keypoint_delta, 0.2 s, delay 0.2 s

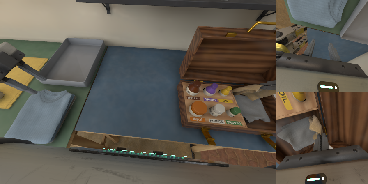R 522 360 254, 5 87 50, 8 -50 86, 3. L -342 292 213, 34 94 -3, 9 0 100, 45. Base. Head 5 58. Camera 481, 0 85 53, 100 0 0

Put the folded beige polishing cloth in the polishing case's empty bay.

R499502489499502496500498504 B500500500
